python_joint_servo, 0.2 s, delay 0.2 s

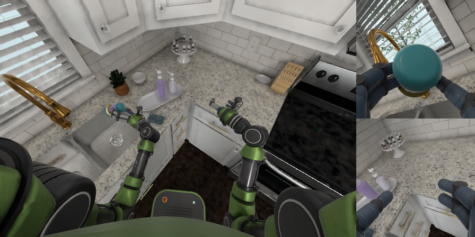R joints 6 -11 139 55 -66 76, 545 -166 1214, 91 6 -41, -4 -97 -24, 64, tips 0 -41 145, 12 40 147, -12 40 147. L joints -11 -11 112 -69 -56 121, 504 366 1145, 28 93 25, 80 -9 -59, 38, tips 0 28 145, 12 -27 146, -12 -27 146. Torso joints 739. Base. Head 5 57. Camera 102 6 1732, 54 5 -84, 9 -100 0
right.servo_j([0.108, -0.187, 2.429, 0.957, -1.153, 1.333])
right.gripper.move(0.064)
right.move_thumb(0.000, -0.041, 0.145)
right.move_index(0.012, 0.040, 0.147)
right.move_middle(-0.012, 0.040, 0.147)
left.servo_j([-0.183, -0.196, 1.951, -1.211, -0.980, 2.112])
left.gripper.move(0.038)
left.move_thumb(0.000, 0.028, 0.145)
left.move_index(0.012, -0.027, 0.146)
left.move_middle(-0.012, -0.027, 0.146)
torso.move(0.739)
base.move(0.000, 0.000, 0.000)
head.move(0.085, 0.996)

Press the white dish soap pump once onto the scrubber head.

right.servo_j([0.108, -0.188, 2.428, 0.957, -1.152, 1.331])
right.gripper.move(0.063)
right.move_thumb(0.000, -0.040, 0.145)
left.servo_j([-0.184, -0.196, 1.951, -1.212, -0.980, 2.113])
left.gripper.move(0.023)
left.move_thumb(0.000, -0.005, 0.131)
left.move_index(0.012, 0.000, 0.136)
left.move_middle(-0.012, -0.001, 0.138)
torso.move(0.697)
